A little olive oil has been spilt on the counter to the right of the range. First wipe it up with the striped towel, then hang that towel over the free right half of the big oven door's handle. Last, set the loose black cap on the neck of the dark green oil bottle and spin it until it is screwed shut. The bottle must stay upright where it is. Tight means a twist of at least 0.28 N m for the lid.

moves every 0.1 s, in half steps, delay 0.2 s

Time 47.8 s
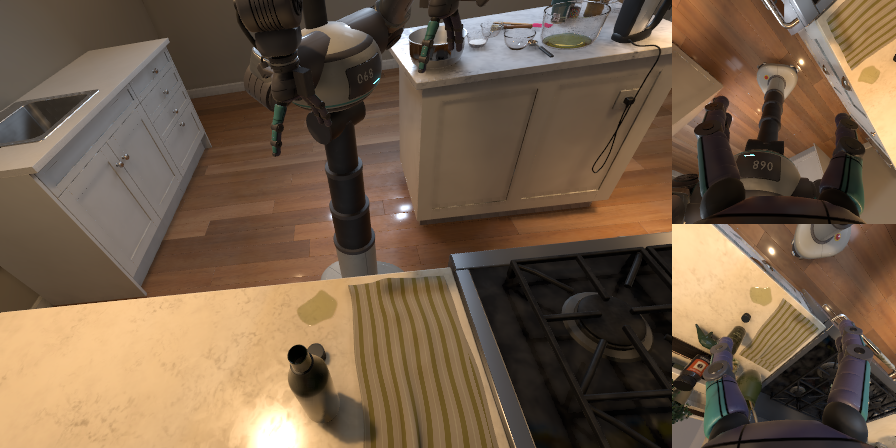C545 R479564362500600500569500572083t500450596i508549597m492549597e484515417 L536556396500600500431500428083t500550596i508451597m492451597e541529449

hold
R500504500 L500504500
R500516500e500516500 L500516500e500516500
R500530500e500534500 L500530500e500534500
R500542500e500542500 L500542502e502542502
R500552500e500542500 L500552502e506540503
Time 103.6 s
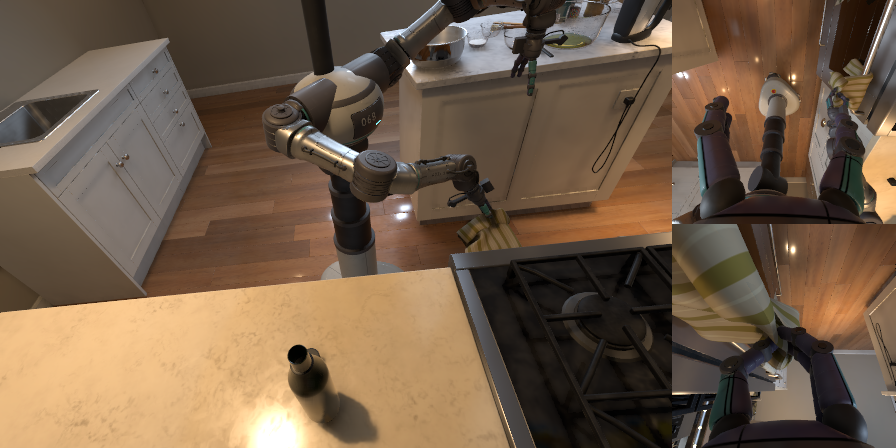C545 R577663407553585493500508600000t500492594i508499595m492501597e505609389 L598596446500600500494500400083t500550596i508451597m492451597e571560494

R494558497e496538517
R495542493e495526513
R495526495
R498514496
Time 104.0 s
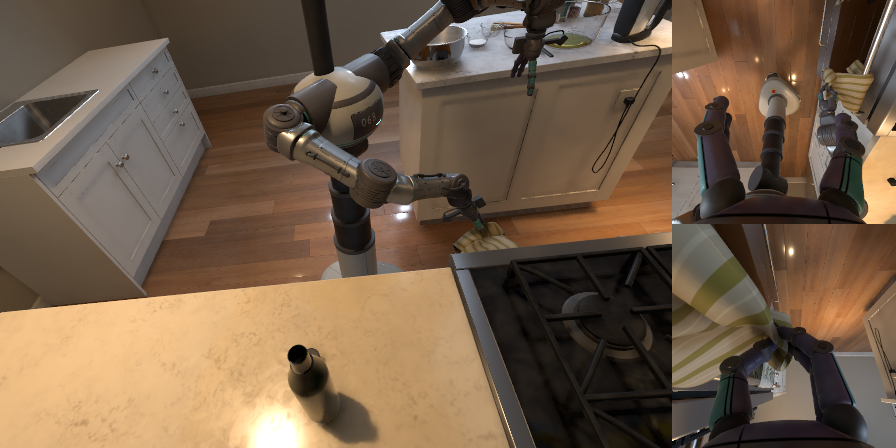C545 R575676408553585493500508600000t500492594i508499595m492501597e505617394 L598596446500600500494500400083t500550596i508451597m492451597e571560494

hold
hold
hold
hold
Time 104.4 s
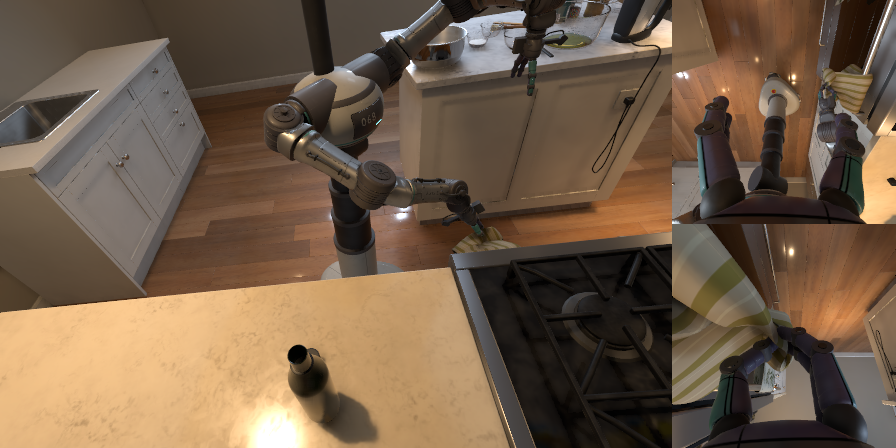C545 R575679407553585493500508600000t500492594i508499595m492501597e504619395 L598596446500600500494500400083t500550596i508451597m492451597e571560494

hold
hold
hold
hold
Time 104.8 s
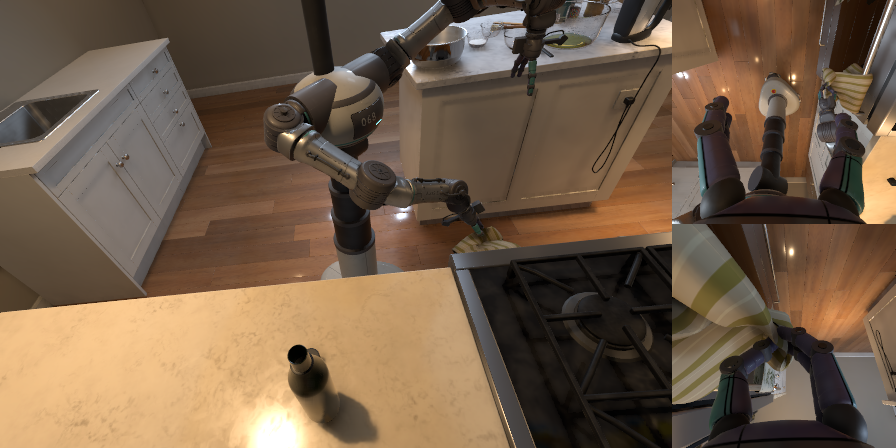C545 R575679407553585493500508600000t500492594i508499595m492501597e504619395 L598596446500600500494500400083t500550596i508451597m492451597e571560494

hold
hold
hold
hold
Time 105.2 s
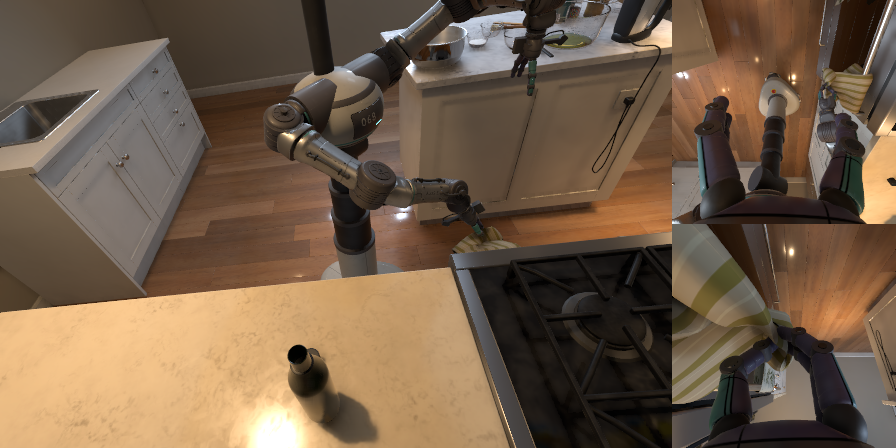C545 R575679407553585493500508600000t500492594i508499595m492501597e504619395 L598596446500600500494500400083t500550596i508451597m492451597e571560494

hold
hold
hold
hold
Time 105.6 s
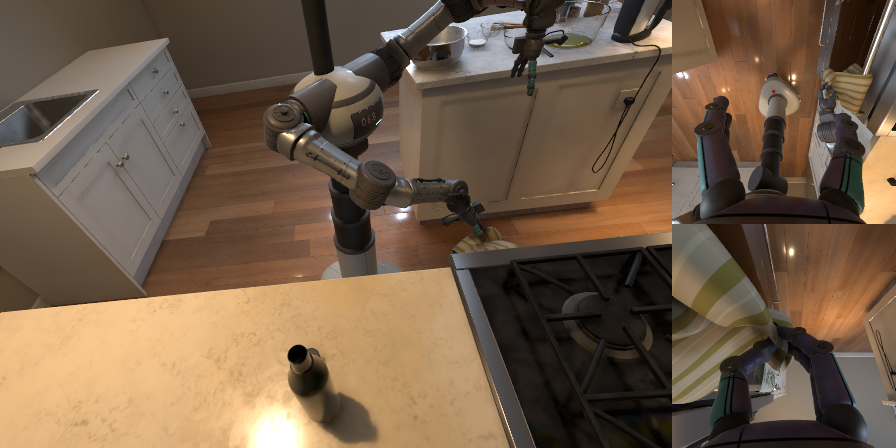C545 R575679407553585493500508600000t500492594i508499595m492501597e504619395 L598596446500600500494500400083t500550596i508451597m492451597e571560494

hold
hold
hold
hold
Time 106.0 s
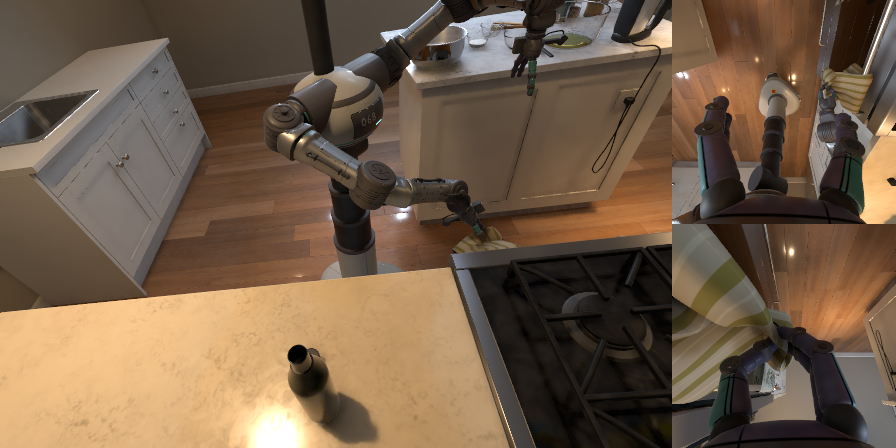C545 R575679407553585493500508600000t500492594i508499595m492501597e504619395 L598596446500600500494500400083t500550596i508451597m492451597e571560494

hold
Rt500528476i500479483m500475479
Rt500515491i500494495m500490493
Rt500490501i500519502m500517500
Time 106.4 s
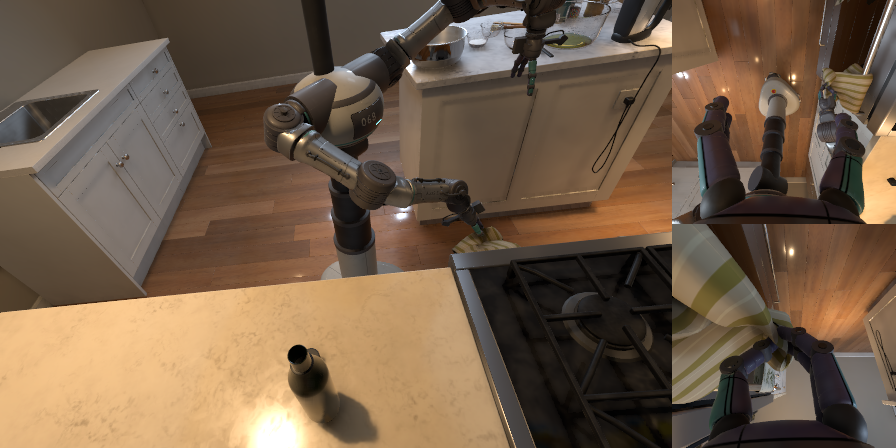C545 R575679407553585493500508600000t500492594i508499595m492501597e504619395 L598596446500600500494500400083t500550596i508451597m492451597e571560494

Rt500476502i500530502m500529500
Rt500473502i500533501m500531499
Rt500481500i500522499m500521499
Rt500493499i500509499m500508499
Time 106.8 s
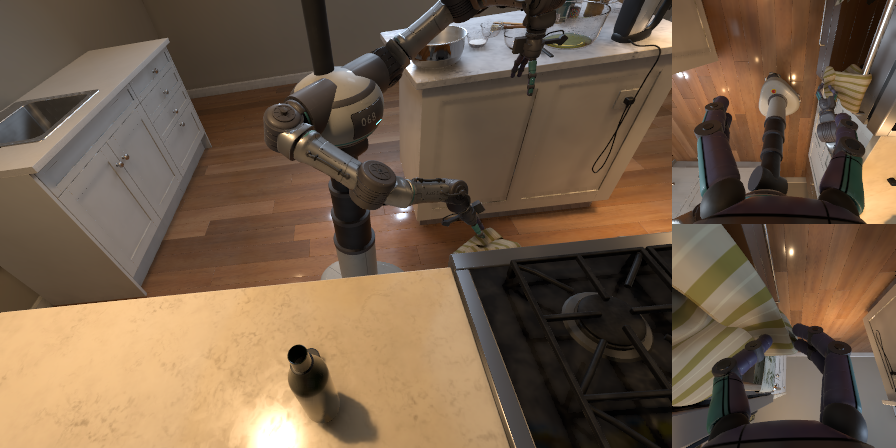C545 R575679407553585493500508600028t500479596i508518597m492519598e504619395 L598596446500600500494500400083t500550596i508451597m492451597e571560494

Rt500499500
Ri500499500
hold
R496492500
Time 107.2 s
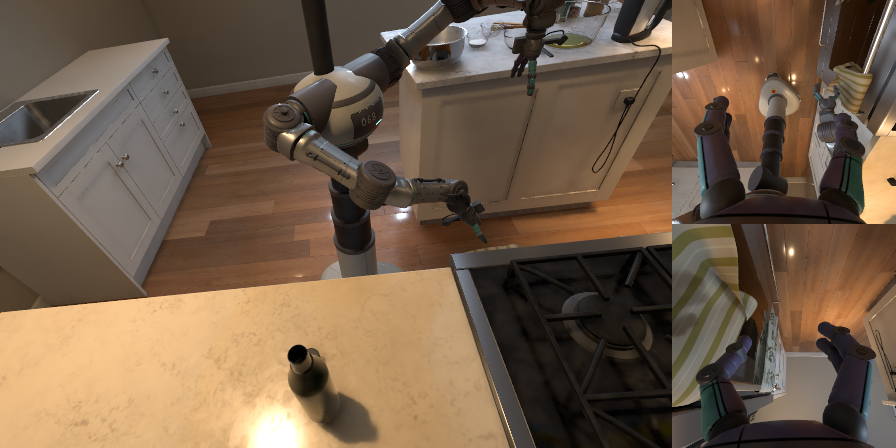C545 R575679407553585493500508600054t500467596i508533597m492532597e504619395 L598596446500600500494500400083t500550596i508451597m492451597e571560494

R486478502
R482472502
R488482501
hold
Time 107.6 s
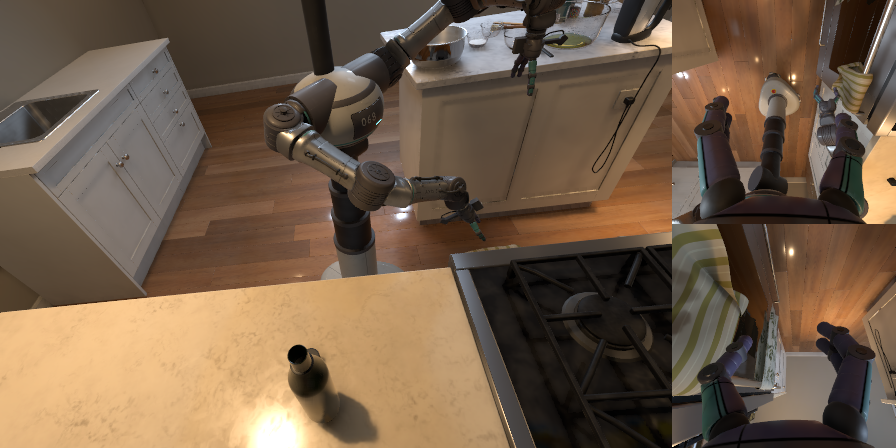C545 R573676408553585493500508600054t500467596i508532597m492532597e504618392 L598596446500600500494500400083t500550596i508451597m492451597e571560494

hold
hold
hold
hold
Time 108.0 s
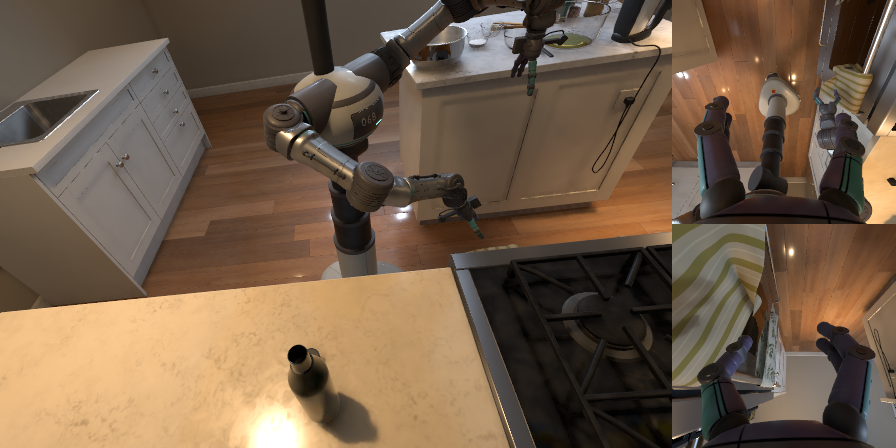C545 R572675408553585493500508600054t500467596i508532597m492532597e503616390 L598596446500600500494500400083t500550596i508451597m492451597e571560494

hold
hold
hold
hold
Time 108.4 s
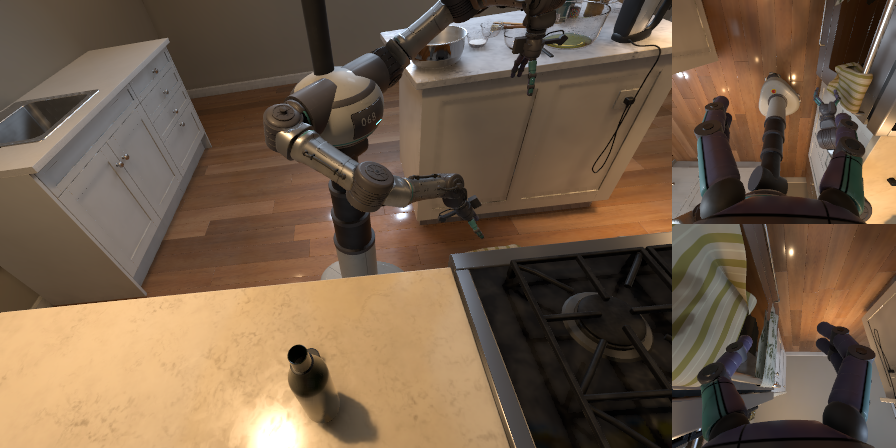C545 R572675408553585493500508600054t500467596i508532597m492532597e503616390 L598596446500600500494500400083t500550596i508451597m492451597e571560494

hold
hold
R498484496498500502500
R493464493
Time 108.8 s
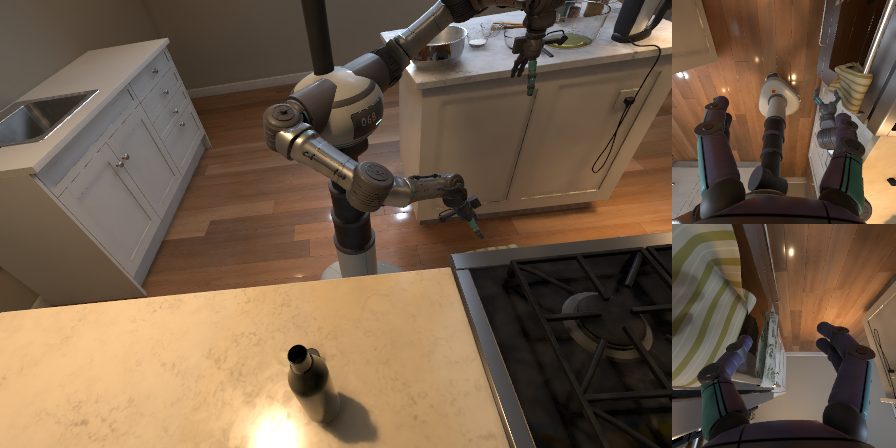C545 R572675408553585493500508600054t500467596i508532597m492532597e503616390 L598596446500600500494500400083t500550596i508451597m492451597e571560494

R486438487498502504500
R482416482499502506500e488450463
R479404478499500508500e481446462
R474402471499502508500e480444464
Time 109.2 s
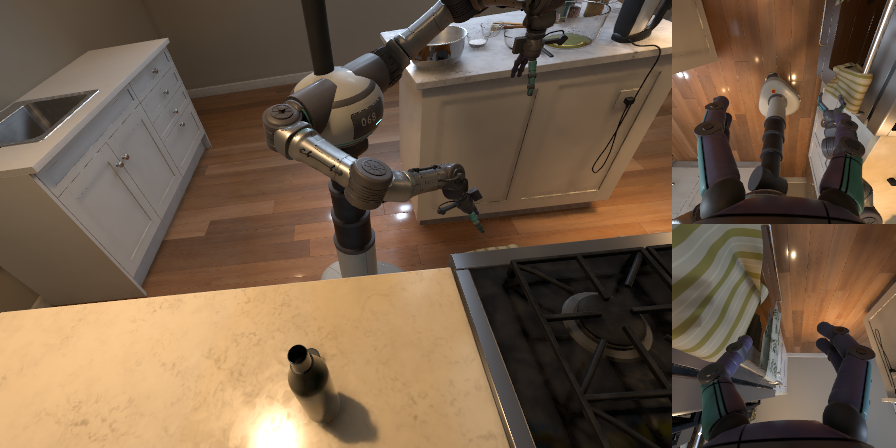C545 R570665405550586492501509600054t500467596i508532597m492532597e502611386 L598596446500600500494500400083t500550596i508451597m492451597e571560494

R466410454497506510500
R456422437497510512500
R448432419499514512500
R441440406500516514500e439464461
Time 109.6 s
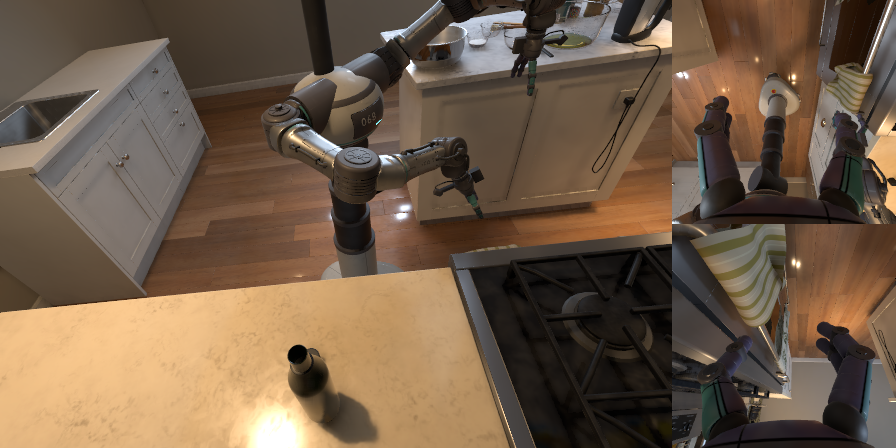C545 R565647398545589490502510599053t500467596i508532597m492532597e497598378 L598596446500600500494500400083t500550596i508451597m492451597e571560494

R437446405500518514500e436474465
R431450407501520512500e438478471
R419460413501526512500
R410470420503532510500
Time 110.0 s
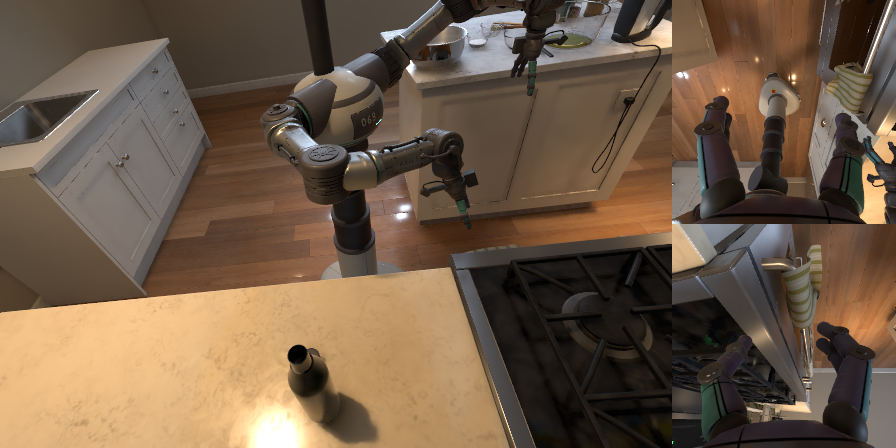C545 R550632376533593484515511598053t500467596i508532597m492532597e484590369 L598596446500600500494500400083t500550596i508451597m492451597e571560494

R403478425505534507500
R397484427507536505500e414498488
R395484428507536505500e415506494
R397484427505536507500e422504501
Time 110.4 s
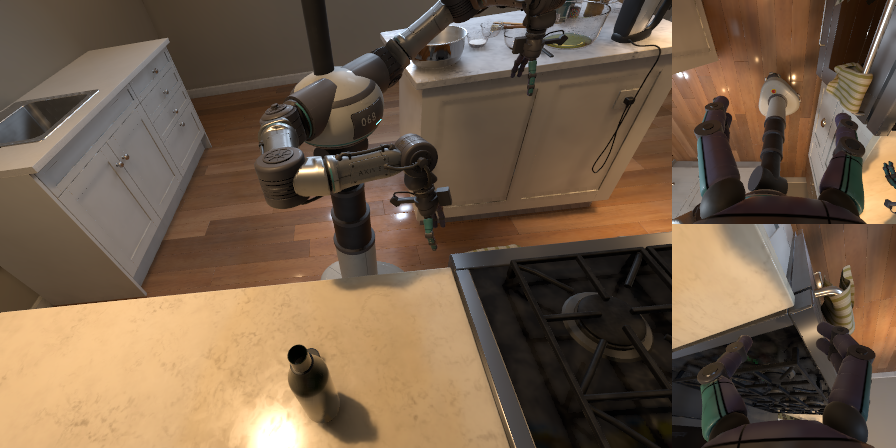C545 R529625359522595481537510592053t500467596i508532597m492532597e467585364 L598596446500600500494500400083t500550596i508451597m492451597e571560494

R397486429505538505500e426502507
R397488431504538504500e429506510
R398500437495536495500e425514515
R401514447484534486500e414524524
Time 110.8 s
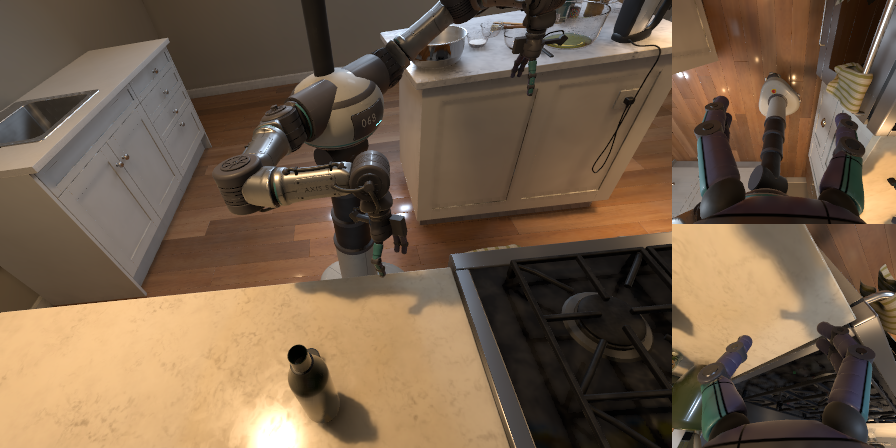C545 R509623345514597480559508581053t500467596i508532597m492532597e449586364 L598596446500600500494500400083t500550596i508451597m492451597e571561494

R404528457475534477500
R405538463469534471500
R410542466464534470500
R416540469466532470500
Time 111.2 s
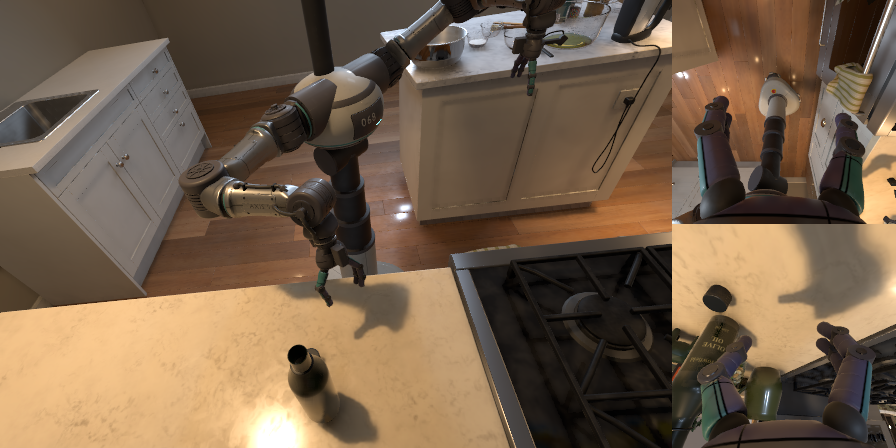C545 R487625332517593467579508561053t500467596i508532597m492532597e429591370 L598596446500600500494500400083t500550596i508451597m492451597e571560494

R437530479475522477500
R460518486484514486500
R479510492
R494502499498502498500
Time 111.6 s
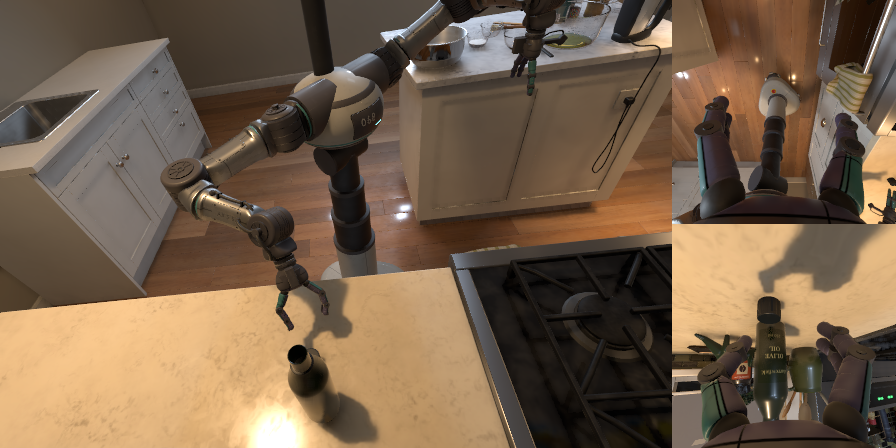C545 R469633326525577442591501541053t500467596i508532597m492532597e413597383 L597596446500600500494500400083t500550596i508451597m492451597e571560494

hold
hold
R501508492
R502516482
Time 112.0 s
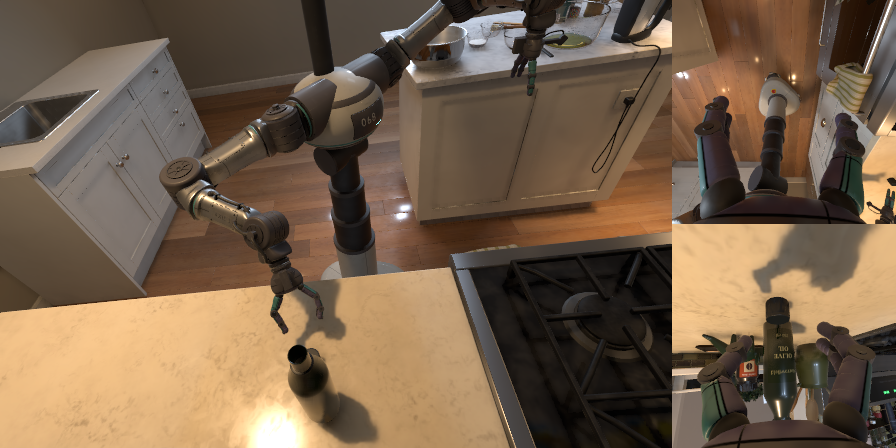C545 R467634325525574438593500538053t500467596i508532597m492532597e412597384 L597596446500600500494500400083t500550596i508451597m492451597e571560494

R501524474
R502530468
R504530467
R505528473
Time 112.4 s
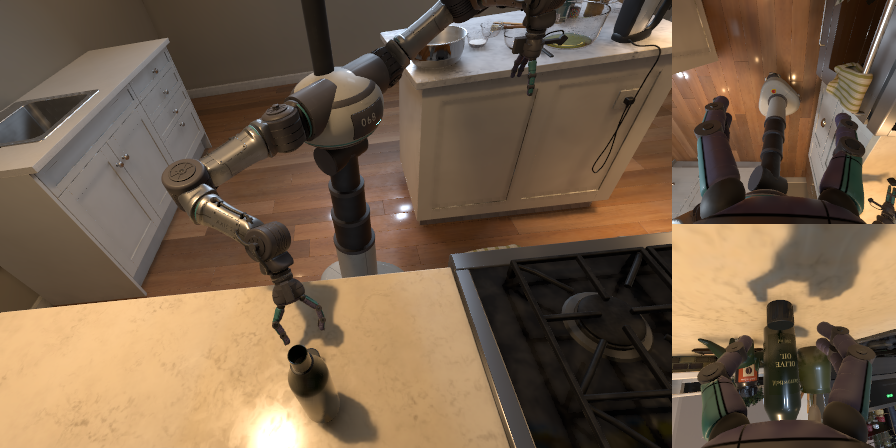C545 R467639320525574438593500538053t500467596i508532597m492532597e414597382 L597596446500600500494500400083t500550596i508451597m492451597e571560494

R506524479
R506520483
R507514489
R505510491
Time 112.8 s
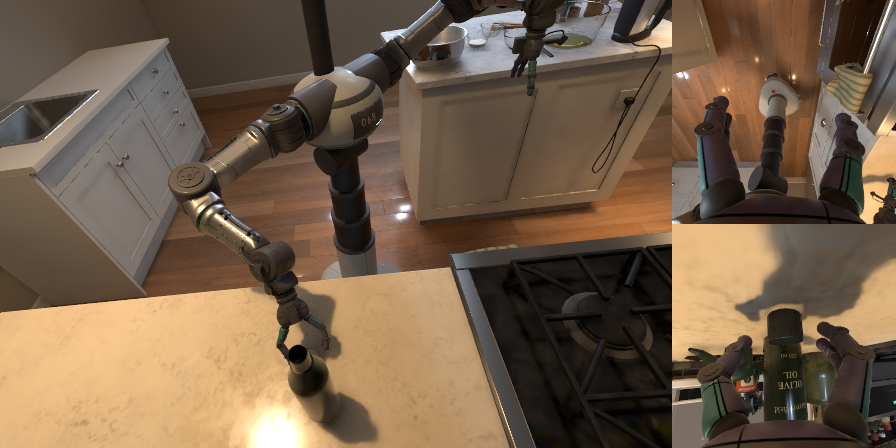C545 R468645314525574438592500538053t500467596i508532597m492532597e418597378 L597596446500600500494500400083t500550596i508451597m492451597e571560494

hold
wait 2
Rt500503500i500496500m500496500
Rt500504500i500494500m500494500
Rt500504500
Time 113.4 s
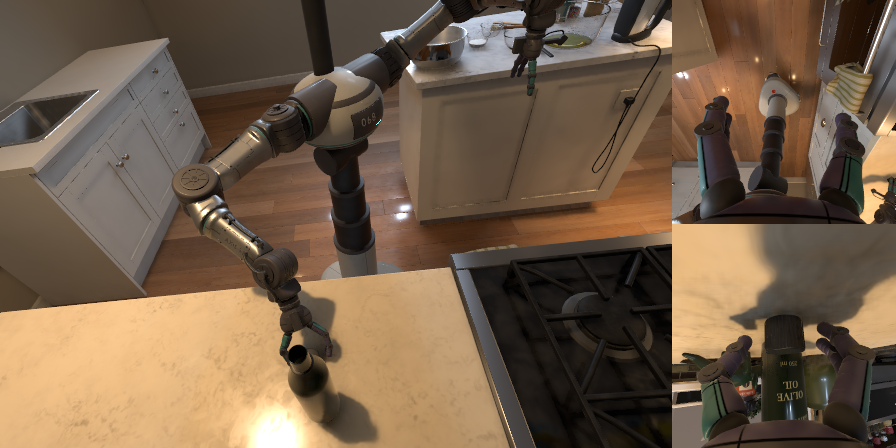C545 R469647313525574438593500538053t500467596i508532597m492532597e421597376 L597596446500600500494500400083t500550596i508451597m492451597e571560494

Rt500503500i500495500m500495500
Ri500495500m500495500
Rt500502500i500495500m500495500
Rt500504500i500495500m500495500
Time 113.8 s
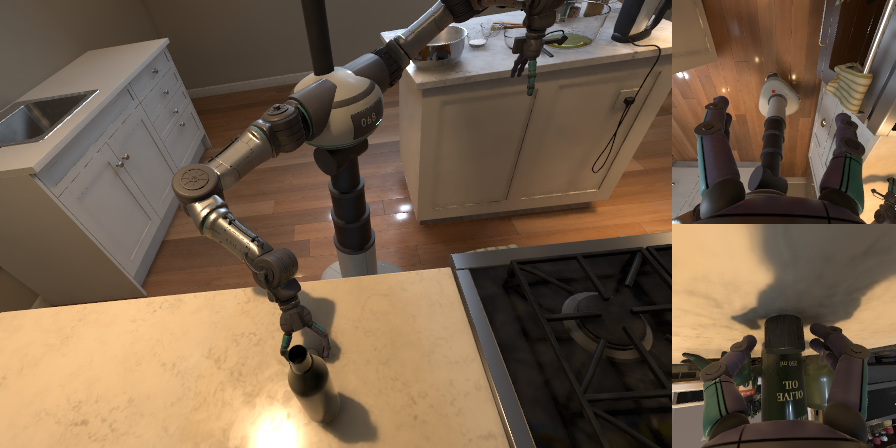C545 R469647313525574438593500538043t500471596i508526597m492526597e421597376 L597596446500600500494500400083t500550596i508451597m492451597e571560494

Rt500505500i500495500m500495500
Rt500505500i500495500m500495500
Rt500505500i500495500m500495500
Rt500505500i500495500m500495500
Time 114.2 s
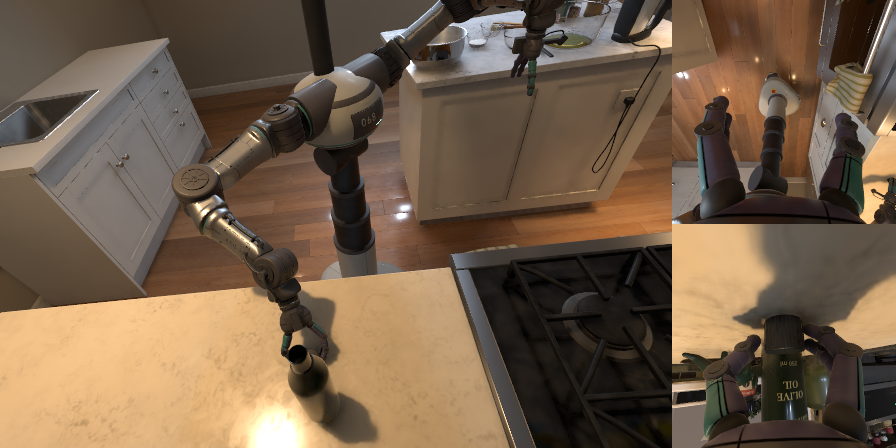C545 R469647313525574438593500538033t500475596i508520597m492520597e421597376 L597596446500600500494500400083t500550596i508451597m492451597e571560494

Rt500505500i500495500m500495500
Rt500500499i500501500m500495500
Rt500506498i500496499m500497499
Rt500512497i500492498m500494498
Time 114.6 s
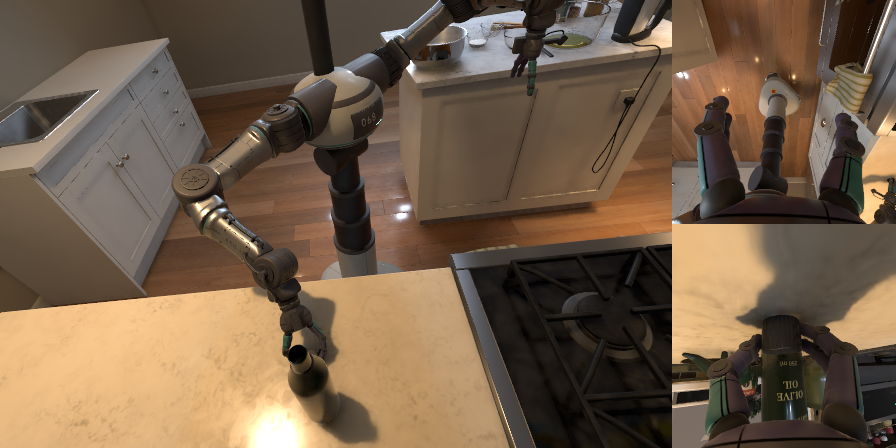C545 R469647313525574438593500538027t500478597i508517597m492516597e421597376 L597596446500600500494500400083t500550596i508451597m492451597e571560494

Rt500515496i500490497m500492497
Rt500511498i500492498m500493498
hold
hold
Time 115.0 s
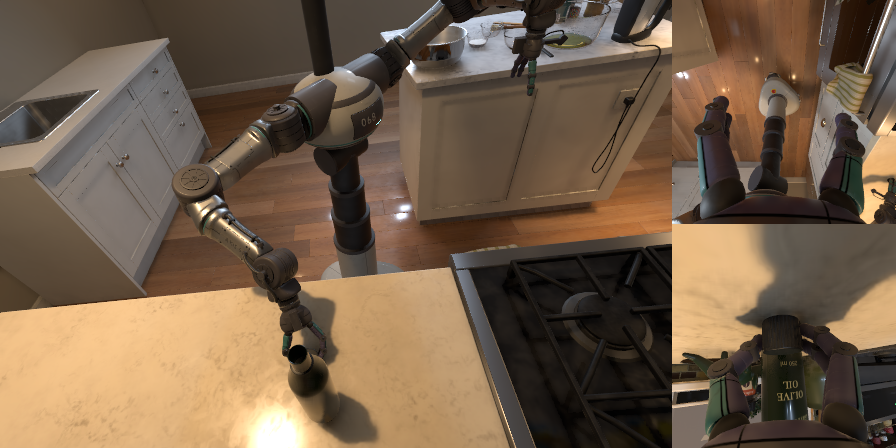C545 R469647313525574438593500538025t500480596i508517597m492516597e420597376 L597596446500600500494500400083t500550596i508451597m492451597e571560494

R500488500t500510497
R500472500
R500450500500498500500
R498430502500496500500
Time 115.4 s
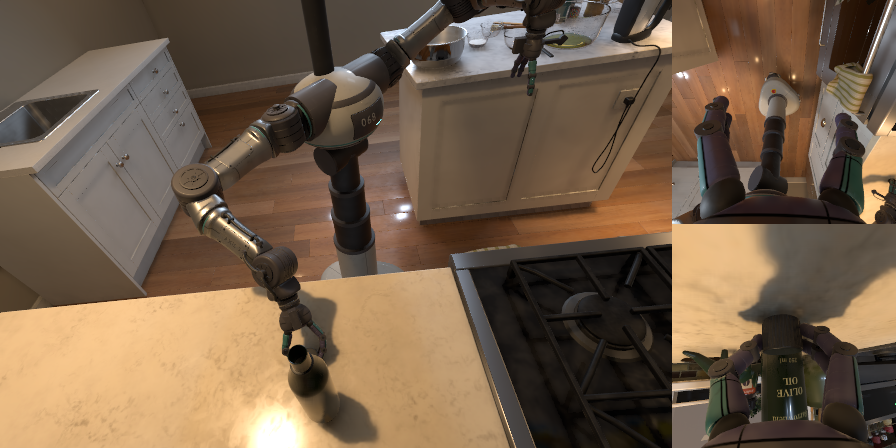C545 R469645313525574438593500538025t500480596i508517597m492516597e420596376 L597596446500600500494500400083t500550596i508451597m492451597e571560494

R498412500500490500500
R500400500500484500500
R500392500500480500500
R498388498500476500500
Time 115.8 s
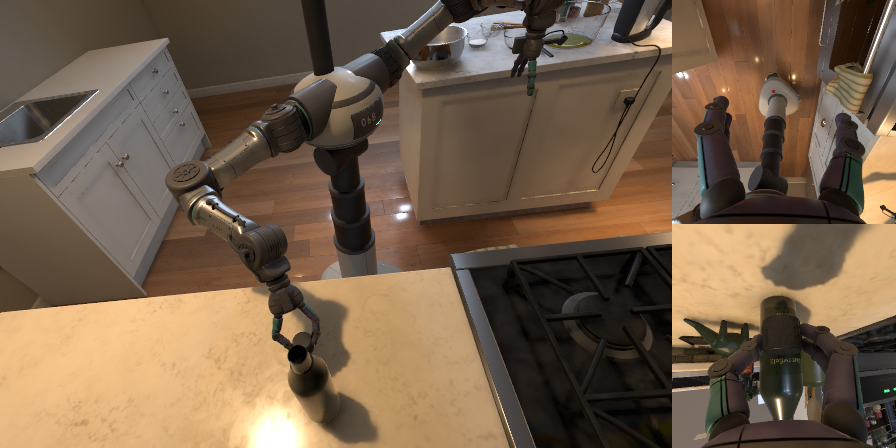C545 R469631313528574439591500542025t500480596i508517597m492516597e418596378 L597596446500600500494500400083t500550596i508451597m492451597e571560494

R499392494500474502500
R501400488502474502500
R501420470502472502500
R500442452502472502500
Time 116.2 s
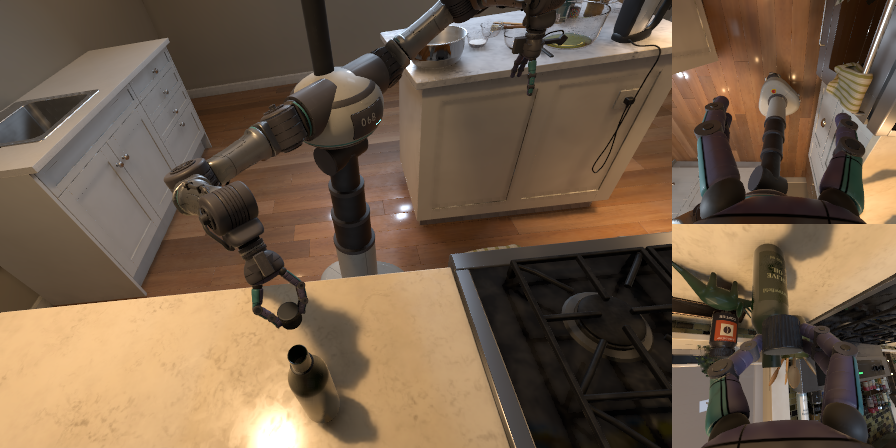C545 R469604312539575446581500559025t500480596i508517597m492516597e420593377 L597596446500600500494500400083t500550596i508451597m492451597e571560494

R504464445502476504500
R510480447502480504500
R515496458500488502500m500492497
R519508470500496500500
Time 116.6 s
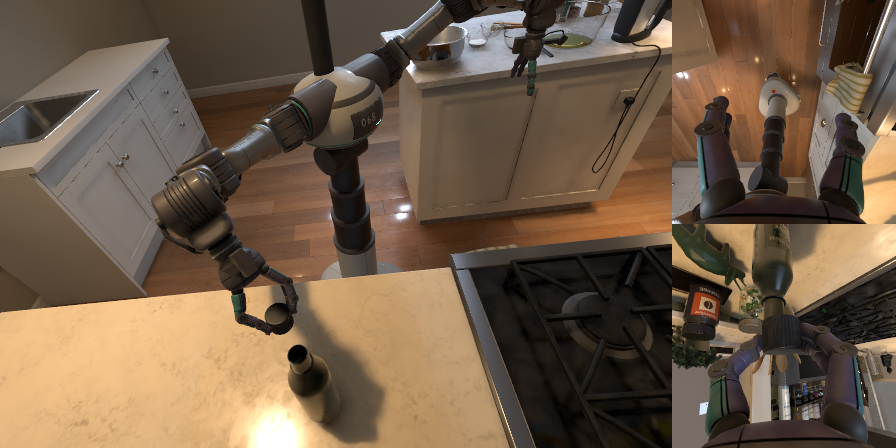C545 R470593302547577457568500574025t500480596i508517597m492516597e432584370 L597596446500600500494500400083t500550596i508451597m492451597e571560494

R514510480
R509506489
R504504496
hold
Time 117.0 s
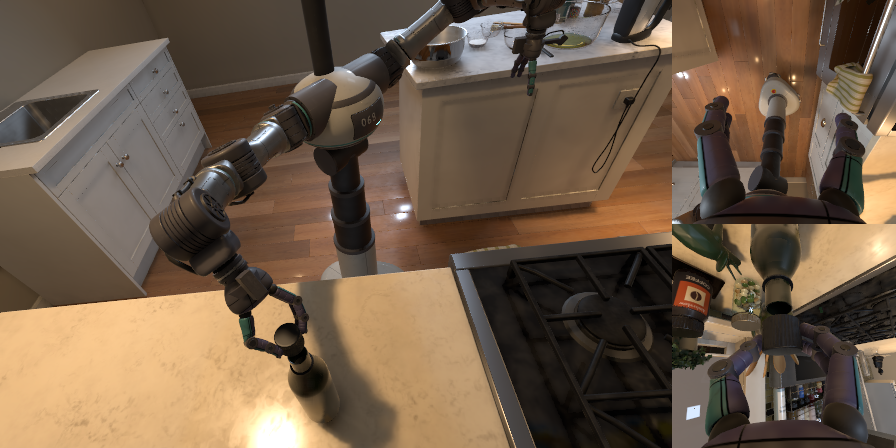C545 R474594296549577459565500576025t500480596i508517597m492516596e447579366 L598596446500600500494500400083t500550596i508451597m492451597e571560494

hold
hold
R502504498
R502510498
R502514498
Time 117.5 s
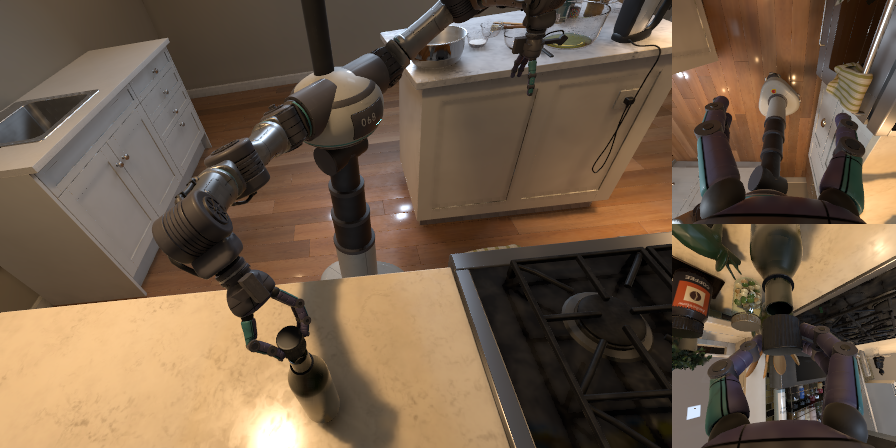C545 R474595296549577459565500576025t500480596i508517597m492516596e448579366 L597596446500600500494500400083t500550596i508451597m492451597e571560494

R500518498
R500520498
R500520500
R500520500
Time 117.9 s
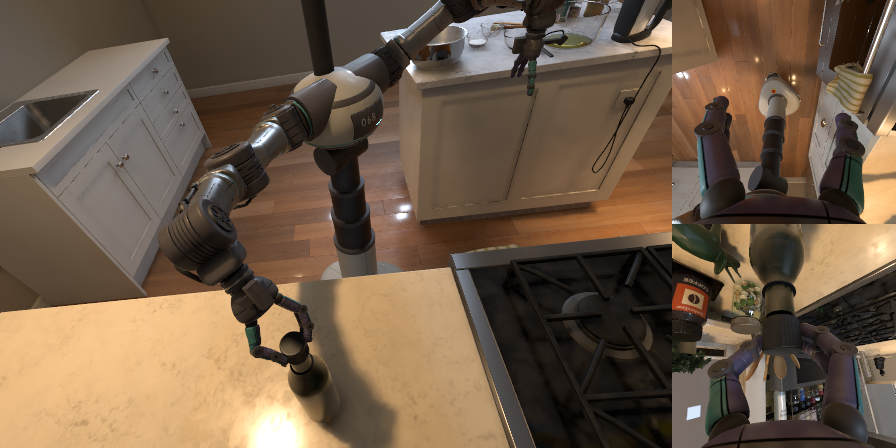C545 R474597295549577459565500576025t500480596i508517597m492516596e447581366 L597596446500600500494500400083t500550596i508451597m492451597e571560494

R500518500
R500514500
R500510502
R500506500
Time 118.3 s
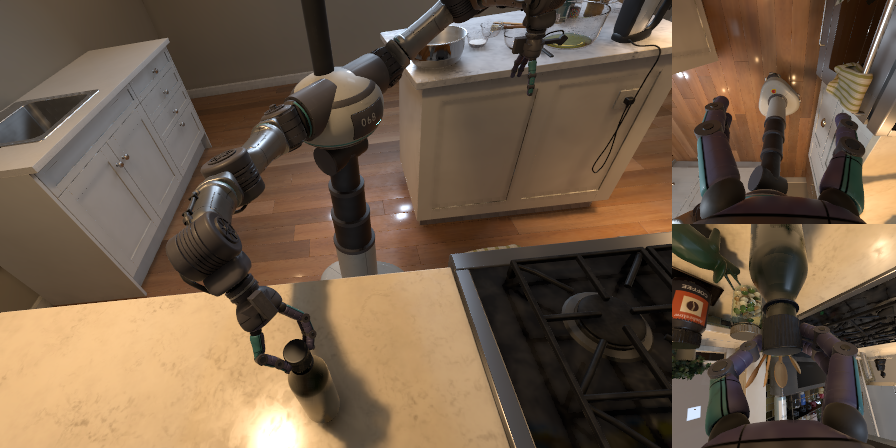C545 R475602295549577459565500576025t500480596i508517597m492516596e445584366 L597596446500600500494500400083t500550596i508451597m492451597e571560494

Rt500511497i500491497
Rt500513496i500490497m500491498
Rt500514496i500489497
Rt500518494i500486496m500487496
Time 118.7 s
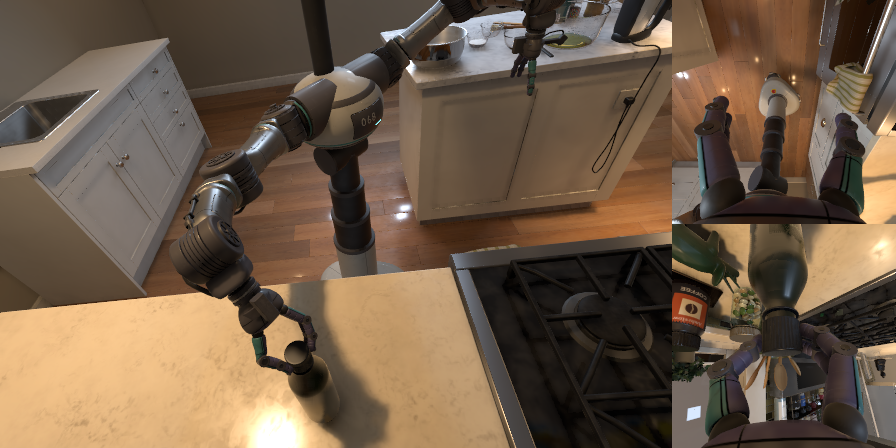C545 R475603295549577459565500576025t500479596i508517597m492515596e444584366 L597596446500600500494500400083t500550596i508451597m492451597e571560494

R500504500500510500500t500529485i500477490m500478490
R500506500500524500500t500535477i500471485m500473485e474512503
R500508500500540502500t500535476i500471484m500473485
R502508498500552502500t500535476m500472484
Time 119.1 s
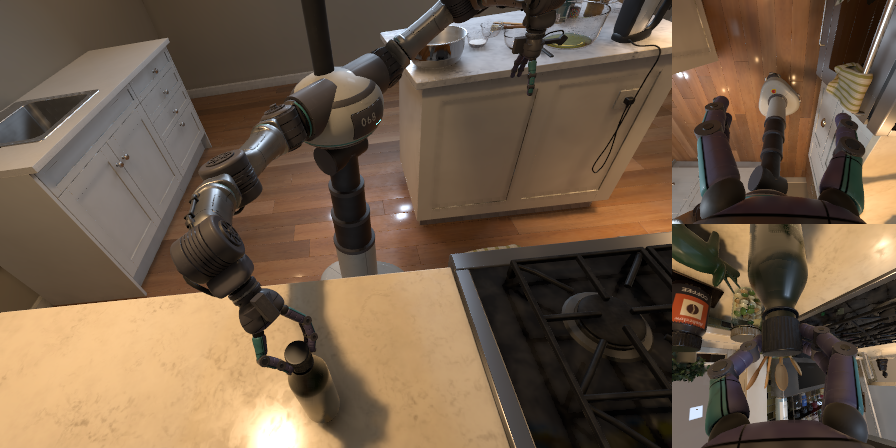C545 R475603295548577457567500574024t500480596i508516596m492515596e443585366 L598596446500600500494500400083t500550596i508451597m492451597e571560494

R502508498500556500500
R502508498500556500500i500470484
R502508498500556500500
R502508498502556502500
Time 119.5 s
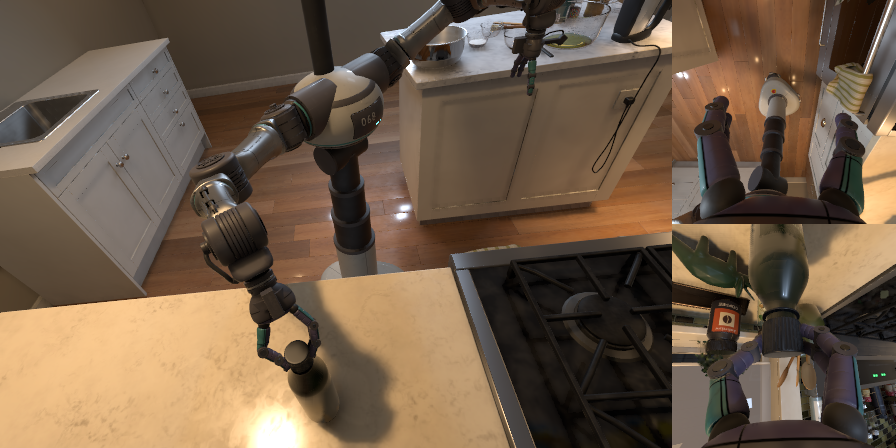C545 R475604295530577444588500547023t500481595i508516596m492515596e438586367 L597596447500600500494500400083t500550596i508451597m492451597e571560494

R502508498502556502500e531498490
R502508496500558500500
R502508496500558500500
R500508496500556502500
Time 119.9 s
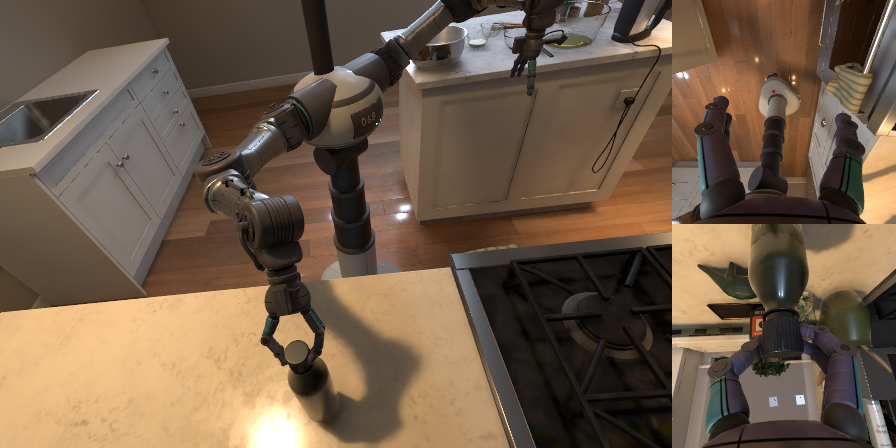C545 R475604295504577437600500507023t500481595i508516596m492515596e442585366 L597596447500600500494500400083t500550596i508451597m492451597e571560494

R500508496500556502500
R500508496502556500500
R500508496502546500500
R500508496500532500500
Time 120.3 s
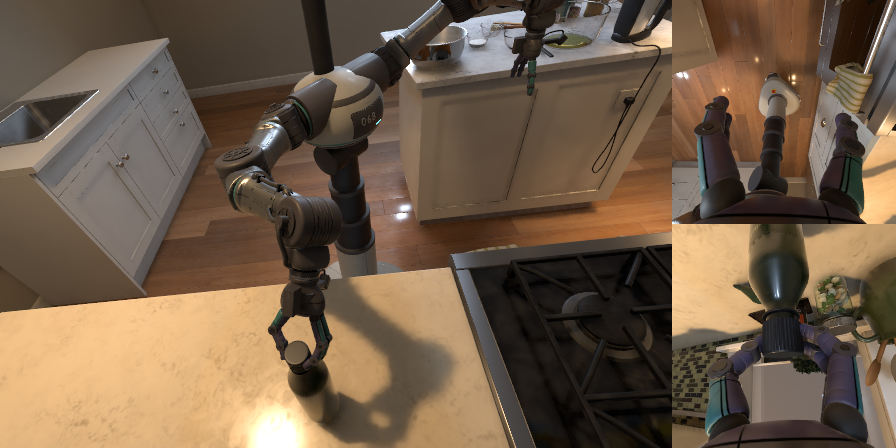C545 R475604295481577439595500470023t500481595i508516596m492515596e452582364 L598596447500600500494500400083t500550596i508451597m492451597e571560494

R498508496500518502500
hold
hold
hold
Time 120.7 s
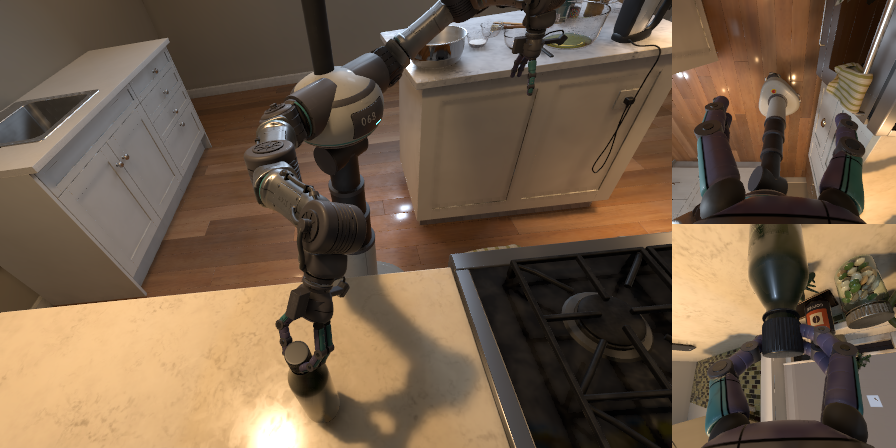C545 R474604294464577447582500443023t500481595i508516596m492515596e464581365 L598596447500600500494500400083t500550596i508451597m492451597e571560494

R500504498t500520492i500483494m500484494
R500500500t500499500i500499500m500499500
Ri500501500m500501500
R498500500500498500500
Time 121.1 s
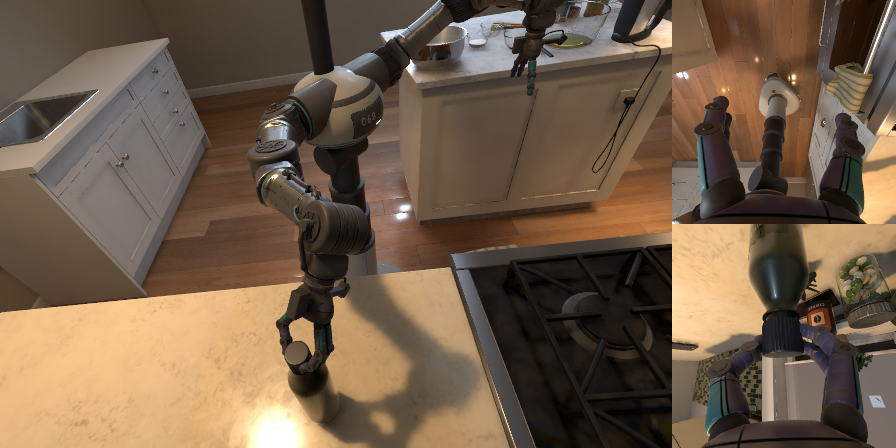C545 R475604295463577448582500443023t500481595i508516596m492515596e464581365 L598596447500600500494500400083t500550596i508451597m492451597e571560494

R496498504502480500500t500501500i500501500m500501500
R497498506502456498500t500500499
R495498507504434498500t500496500i500504500m500505500e413514500
R495498505506420499500t500491500i500510500m500512500
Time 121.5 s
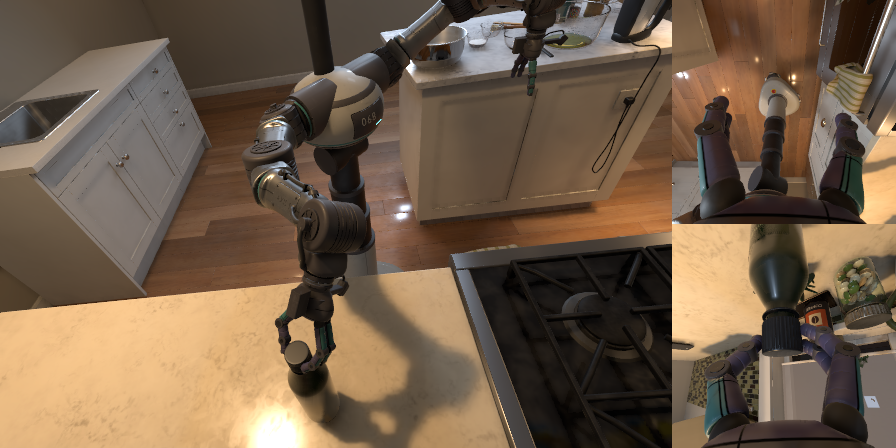C545 R475604295465577447584500445028t500478595i508518596m492517596e460581365 L598596446500600500494500400083t500550596i508451597m492451597e571560494

R494498501504416500500t500491501i500512500m500512500
R494498501504414500500t500494501i500508500m500510500
R494498499504414502500t500498500i500503500m500504500
R496498498504416502500
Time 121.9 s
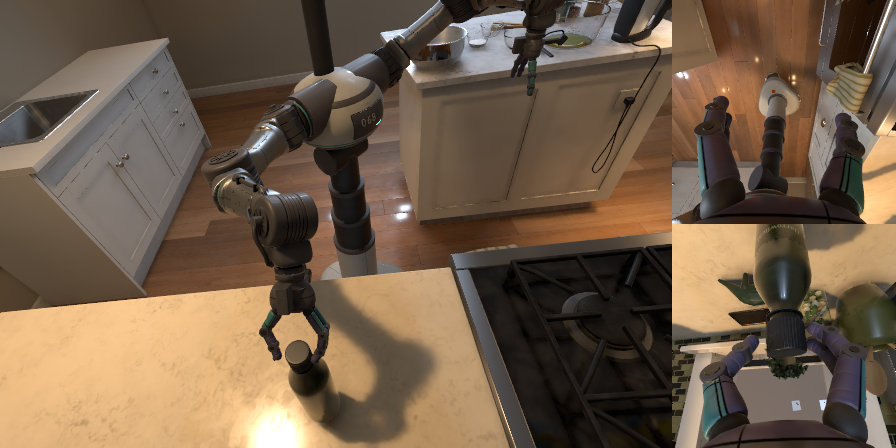C545 R474603295501580439600500502043t500472595i508527597m492526596e443584366 L597596446500600500494500400083t500550596i508451597m492451597e571560494

R498500498502428502500
R498500498502444502500
R500500500500468502500
hold
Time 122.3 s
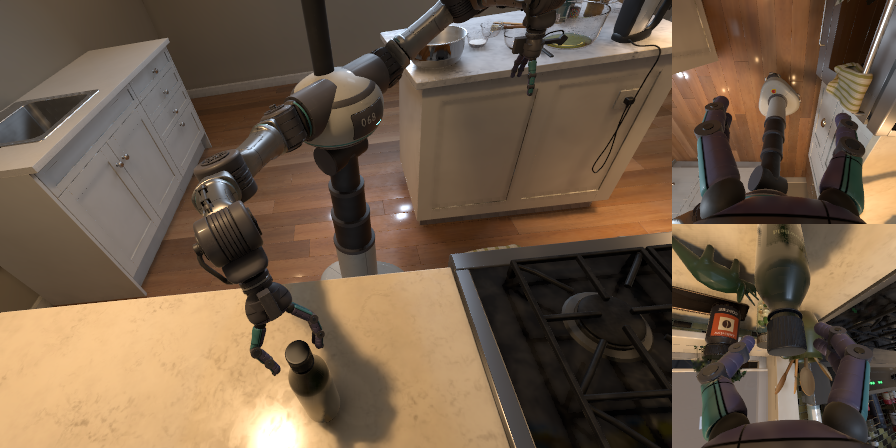C545 R474603295534581453581500559049t500470596i508530597m492530596e442584366 L597596446500600500494500400083t500550596i508451597m492451597e571560494

R500500500
hold
hold
Rt500502500i500498500m500498500
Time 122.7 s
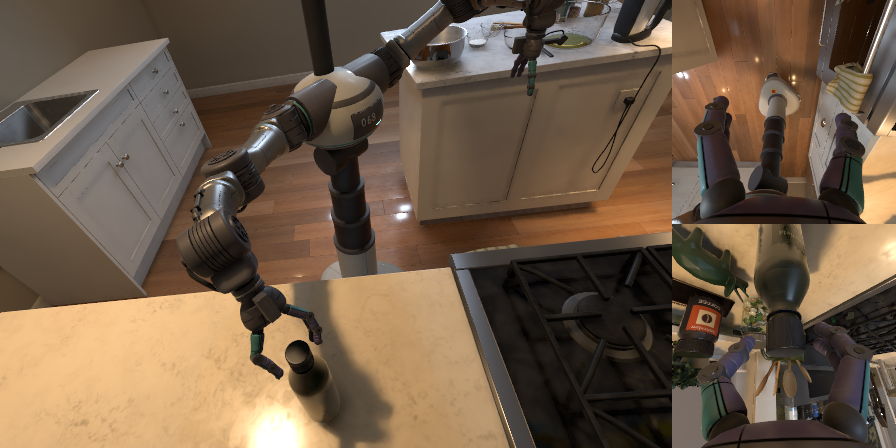C545 R474603295540582458572500570049t500470596i508530597m492530596e445583365 L597596446500600500494500400083t500550596i508451597m492451597e571560494

R502498500t500505500i500495500m500495500
Ri500495500m500495500
Rt500505500i500495500m500495500
Rt500505500i500495500m500495500
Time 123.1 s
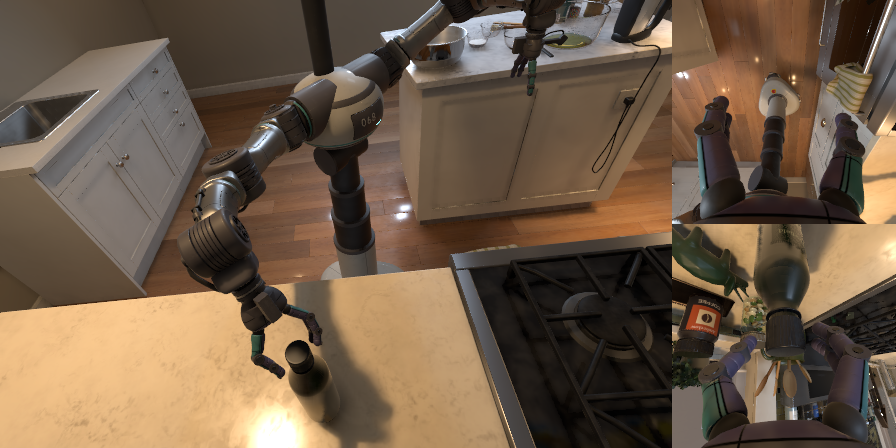C545 R474603295540582458572500569043t500472596i508527597m492527596e445583365 L597596446500600500494500400083t500550596i508451597m492451597e571560494

Rt500505500i500495500m500495500
Rt500505500i500495500m500495500
Rt500504500i500495500m500495500
Rt500504500i500495500m500495500
